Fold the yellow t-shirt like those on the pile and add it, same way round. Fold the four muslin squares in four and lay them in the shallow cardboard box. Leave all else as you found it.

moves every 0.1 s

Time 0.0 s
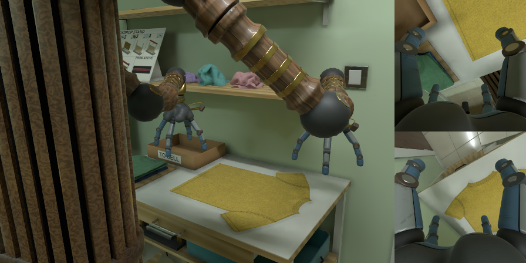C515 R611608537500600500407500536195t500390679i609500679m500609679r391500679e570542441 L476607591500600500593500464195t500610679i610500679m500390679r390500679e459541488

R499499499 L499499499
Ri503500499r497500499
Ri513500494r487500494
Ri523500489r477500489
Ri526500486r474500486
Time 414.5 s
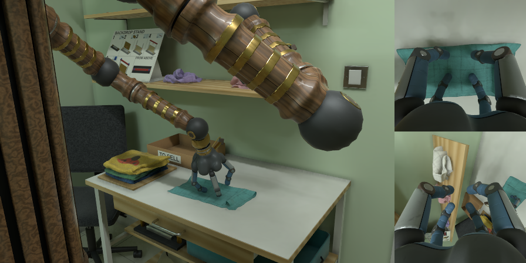C515 R554530538534561571417556492049t500466679i535500679m500534679r465500679e557535399 L512643563522593529596474509073t500547679i547500679m501454678r454501678e410526573

hold
Lm498497501
Lm498497501r497499501
hold
Lt500498500i498500500m499500501r500499501
L498502500t500498499i495500499m499502500r502499500
L498502499t500493498i489500497m499508498r508499498
L498503499t500497500i498500500m499502501r502499501
L498502498t500497499i494500498m499505499r504500499
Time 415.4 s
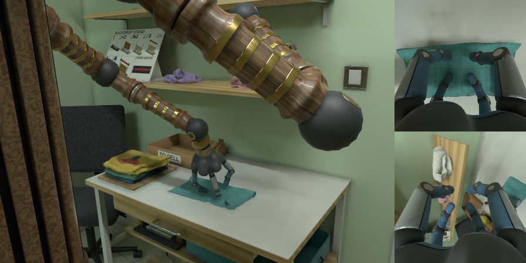C515 R554530538534561571417556492049t500466679i535500679m500534679r465500679e557535399 L512643563522593529596474509062t500542678i540500678m501460677r460500677e410527572

L497501498t500501501i501500501m499497502r497500502
Lt500497501i498500501m499501502r501499502
L498501499t500498501m499501502
L497502499t500496501i497500501m499502502r502498502
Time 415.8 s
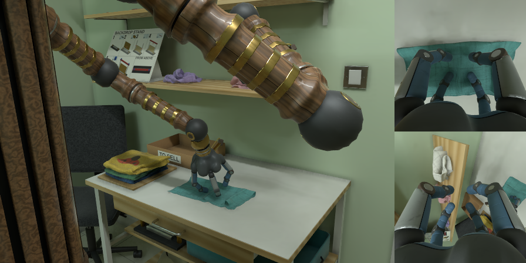C515 R554530538534561571417556492049t500466679i535500679m500534679r465500679e557535399 L511643562523593529596474509058t500540679i539500679m502462678r462502678e410527572

L497503499t500498500i497500499m498502500r502498500
L498503499t500492497i489500496m498509497r509498497
L498503499t500498500i498500500m498500501r500498501
L498502499t500499500i499500500m498500500r500498500
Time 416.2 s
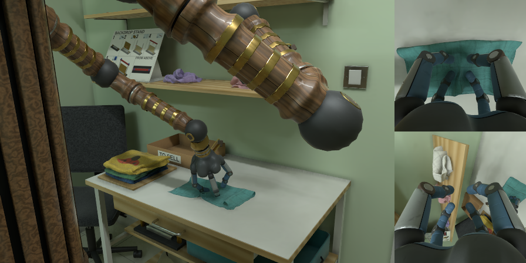C515 R554530538534561571417556492049t500466679i535500679m500534679r465500679e557535399 L511644562522593529596474509046t500534677i532500677m501469676r469501676e409527572

L497501499t500493498i490500497m499509497r509499497
L497502498t500497500i498500501m499500502r500499502
Lt500498501i499500502m499499503r499499503
L498500499t500499502i500500502m499498503r498499503
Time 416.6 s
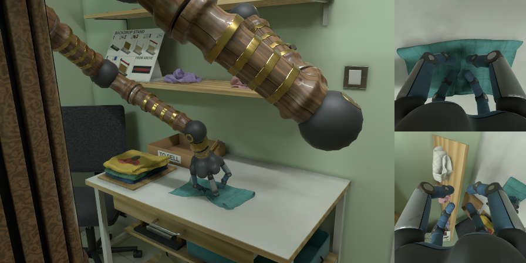C515 R554530538534561571417556492049t500466679i535500679m500534679r465500679e557535399 L510644561523593530596474509039t500532678i529500678m501473677r473501676e409528572

L497502498t500497501m499500502r500499502
Lt500496500i495500500m499501502r501499502
L498502498t500495500m498501502r501498502
L498502499t500497499i497500499m497500500r500498500
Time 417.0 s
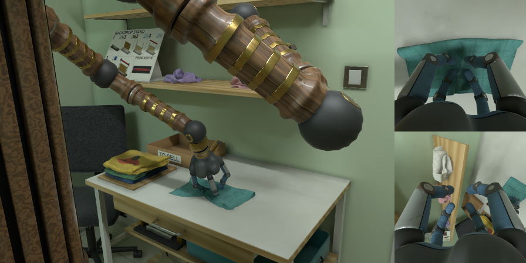C515 R554530538534561571417556492049t500466679i535500679m500534679r465500679e557535399 L510644560523593530596474509031t500527679i526500679m503476677r476502677e409528572

L498503499t500492496i489500494m497509496r508498496
Lt500499499i498500499m498500500r499498500
Lt500496499i494500498m498505499r505498499
Lt500493497i490500495m499508496r509499496
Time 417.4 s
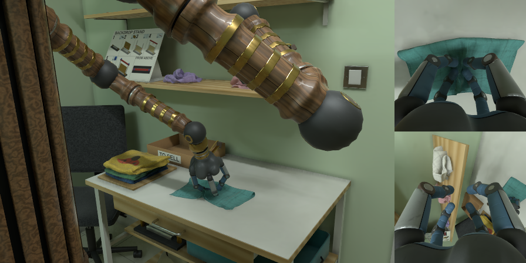C515 R554530538534561571417556492049t500466679i535500679m500534679r465500679e557535399 L510645560523593530596474509021t500523677i520500676m501482675r481501675e409528572

Lt500491496i488500494m499510495r510499495
L499499500t500506503i508500504m499491504r491499504
Lt500506504i508500505m499493505r493499505
Lt500504502i505500503m499495503r495499503
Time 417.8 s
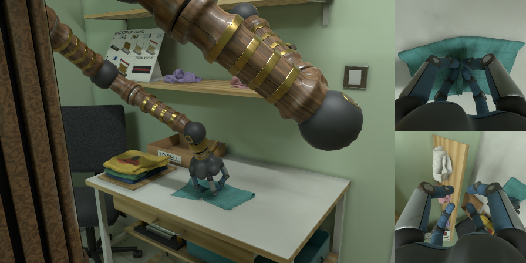C515 R554530538534561571417556492049t500466679i535500679m500534679r465500679e557535399 L510645560523593530596474509021t500522677i519500676m500482675r481500675e409528572

Li501500501r498500502
Lt500503501i505500502m500493503r493500503
Lt500502502i503500502r494500504
L498501499t500501501i500500501m500497502r497500502
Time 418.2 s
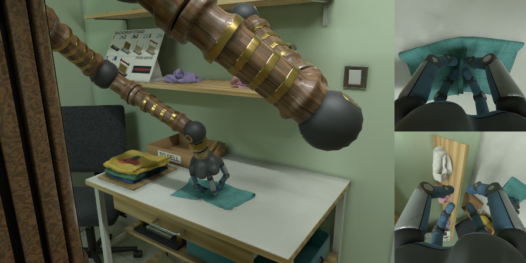C515 R554530538534561571417556492049t500466679i535500679m500534679r465500679e557535399 L510645560523593530596474509024t500524679i523500678m500480676r480500677e409528572

Lt500500501i501500501m500495503r495500503
L497502499t500499500i499500500m499496502r497499502
L497502498t500493497i491500496m499504498r505499498
L498503498t500496500i497500500m499498502r499499502
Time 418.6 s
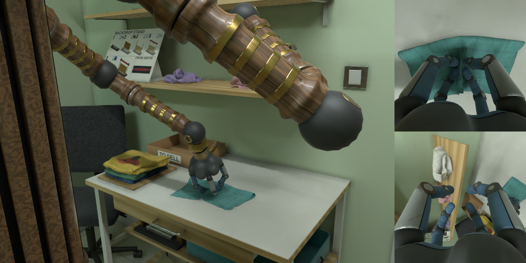C515 R554530538534561571417556492049t500466679i535500679m500534679r465500679e557535399 L509645560523593530596474509017t500520677i518500677m501483675r484501676e409528572

L498503498t500496501i497500501m499499503r500499503
Li499500502
L497503499t500496500i497500501m499499503r499499503
Lt500495500i495500500m498500503r501498502
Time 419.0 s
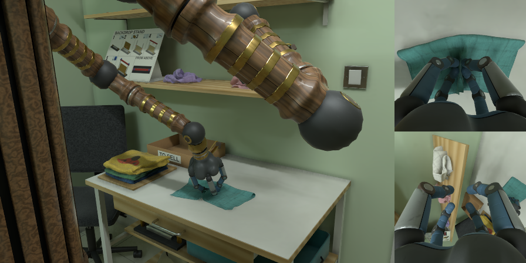C515 R554530538534561571417556492049t500466679i535500679m500534679r465500679e557535399 L509645559523593530596474509011t500516679i517500679m502486676r487502677e408528572

Lt500495500i494500500m498500503r501498502
Lt500495500i494500499m498501502r501498502
L499503500t500494499i493500499m498502502r502498502
Lt500493499i492500498m498503501r503498501
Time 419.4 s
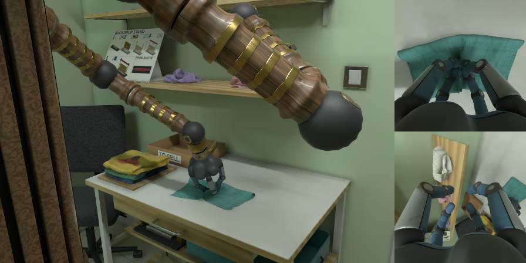C515 R554530538534561571417556492049t500466679i535500679m500534679r465500679e557535399 L509645559523593530596474509006t500513681i514500681m503488678r489502679e408528572

Lt500492498i496500498m497499500r504498500
Lt500491498m497498500r505498500
Lt500489499m497499500r501498500
Lt500487493i482501491m496513494r512498493
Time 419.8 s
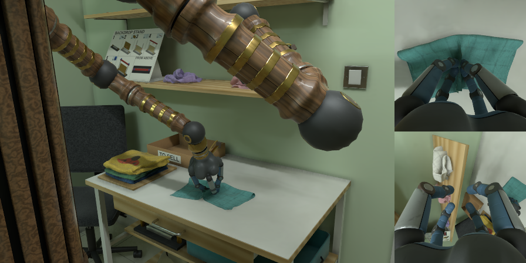C515 R554530538534561571417556492049t500466679i535500679m500534679r465500679e557535399 L509645559523593530596473509005t500511684i515499681m503486679r490501680e408528572

Lt500477484i468501481m497527484r525499483
Lt500470477i458502470m497537474r536499473
hold
hold
L498504500
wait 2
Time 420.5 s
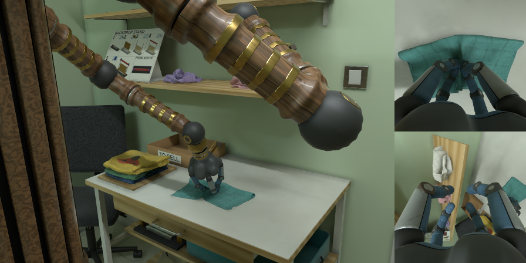C515 R554530538534561571417556492049t500466679i535500679m500534679r465500679e557535399 L509645559523593530596473509003t500511682i512499681m504488678r491502679e408528572

L498498500
L498492500
L499483500i460501471
L499474500t500475483i467501478m496529481r529498480
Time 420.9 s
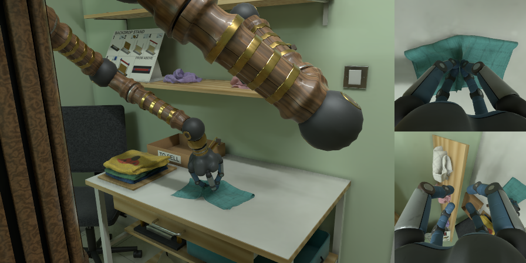C515 R555530538534561571417556491049t500466679i535500679m500534679r465500679e557535399 L509640559523593530596473509003t500511682i512499681m503488678r490502679e408527573

L499472500t500481489i475501486m496521489r521498488
L499473499t500480488i474501485m497521488r522498487
L499473500t500481489i476501486m497520489r521498488
L499473500t500479488i474501484m497522487r523498486
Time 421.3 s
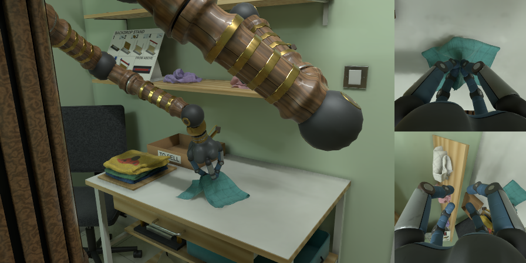C515 R554530538534561571417556492049t500466679i535500679m500534679r465500679e557535399 L509628559523593530596473509004t500512682i512499681m503488679r490502680e406521578

L499473500t500477486i471501481m497525484r526498483
L499473500t500479488i474501484m497522487r523498486
L499473500t500480489i476501486m497520488r521498487
L499474499t500482490i477501487m497518489r519498488
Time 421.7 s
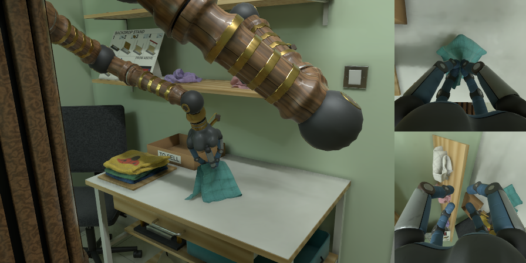C515 R554530538534561571417556492049t500466679i535500679m500534679r465500679e557535399 L509616559523593530596473509004t500512682i512499681m503488680r490502680e405515581

L499474500
L499474501
L499476500
L499479500
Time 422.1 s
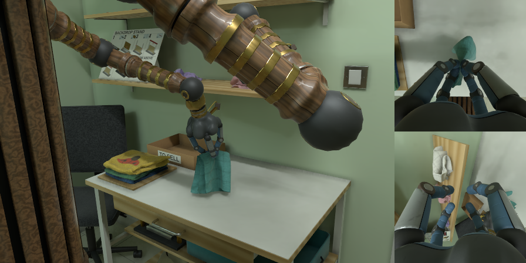C515 R554530538534561571417556492049t500466679i535500679m500534679r465500679e557535399 L509605559523593530596473509004t500512682i512499681m503488679r490502680e405509584

L499484500
L499489500
L499495499
hold
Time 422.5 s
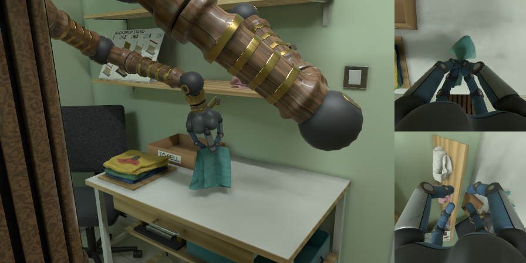C515 R554530538534561571417556492049t500466679i535500679m500534679r465500679e557535399 L509601559523593530596474509004t500512682i512499681m503488679r490502680e405506585

hold
L498499500
hold
hold
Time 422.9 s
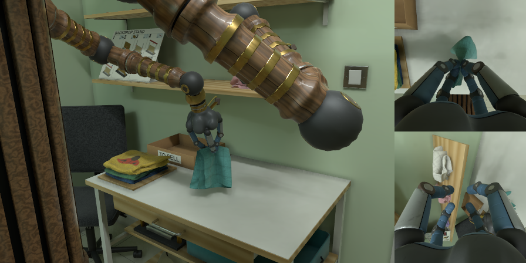C515 R554530538534561571417556492049t500466679i535500679m500534679r465500679e557535399 L509601559523593530596474509004t500512682i512499681m503488679r490502680e405506585

hold
hold
hold
hold
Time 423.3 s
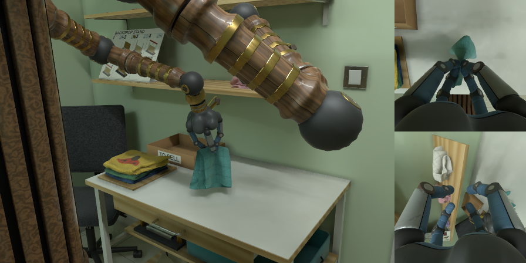C515 R554530538534561571417556492049t500466679i535500679m500534679r465500679e557535399 L509601559523593530596474509004t500512682i512499681m503488679r490502680e405506585

hold
hold
hold
hold
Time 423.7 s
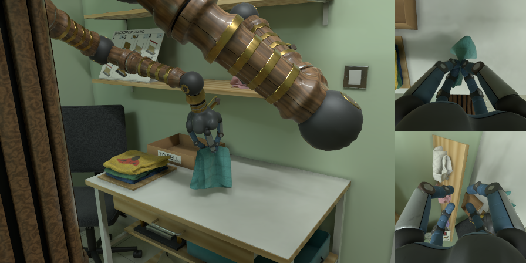C515 R554530538534561571417556492049t500466679i535500679m500534679r465500679e557535399 L509601559523593530596474509004t500512682i512499681m503488679r490502680e405506585

hold
hold
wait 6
Re511485498
Re519473495
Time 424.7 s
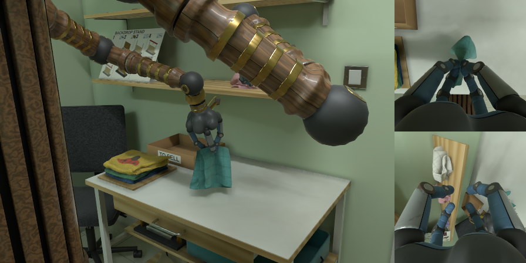C515 R554530538534561571417556492049t500466679i535500679m500534679r465500679e559533398 L509601559523593530596474509004t500512682i512499681m503488679r490502680e405506585

Re520470495
Re518470496
Re517470497
Re517468497
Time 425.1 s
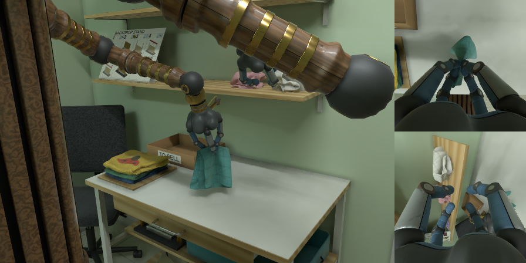C515 R554530538534561571417556492049t500466679i535500679m500534679r465500679e567520396 L509601559523593530596474509004t500512682i512499681m503488679r490502680e405506585

Re516468498
Re514469500
Re513469501
Re513467501
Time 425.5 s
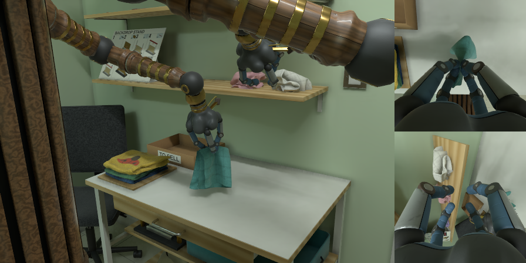C515 R554530538534561571417556492049t500466679i535500679m500534679r465500679e573506395 L509601559523593530596474509004t500512682i512499681m503488679r490502680e405506585

Re512466502
Re510468503
Re509467504
Re509466504
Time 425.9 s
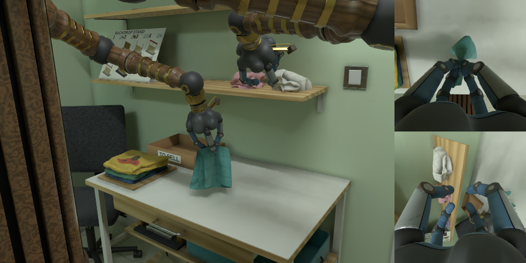C515 R554530538534561571417556492049t500466679i535500679m500534679r465500679e578491395 L509601559523593530596474509004t500512682i512499681m503488679r490502680e405506585

Re508466505
Re506467508
Re505468508
Re504467509
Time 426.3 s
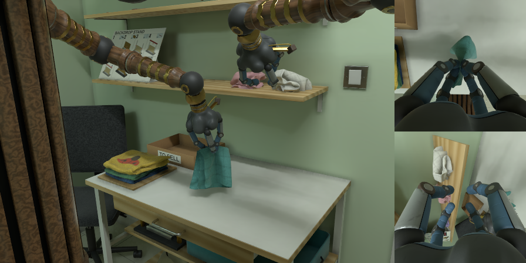C515 R554530538534561572417556492049t500466679i535500679m500534679r465500679e581477397 L509601559523593530596474509004t500512682i512499681m503488679r490502680e405506585

Re503467510
Re503469509
Re501475509
hold
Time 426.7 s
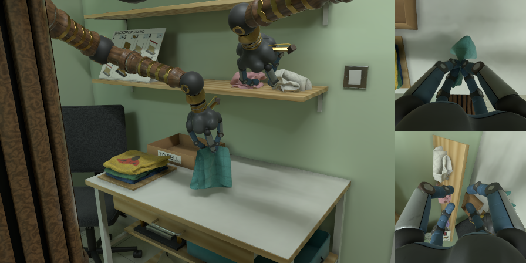C515 R554530538534561571417556492049t500466679i535500679m500534679r465500679e582463400 L509601559523593530596474509004t500512682i512499681m503488679r490502680e405506585

hold
hold
hold
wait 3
L497497504501498499500
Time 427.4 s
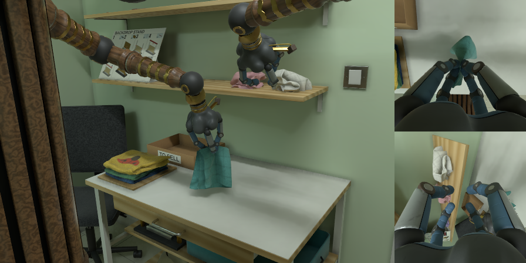C515 R554530538534561571417556492049t500466679i535500679m500534679r465500679e582463400 L509601559523593530596474509004t500512682i512499681m503488679r490502680e405506585

L496494508502495497500
L493492513503491495500
L491490516503489495500
L492489517504488494500t500480489i476501485m497520488r521498487
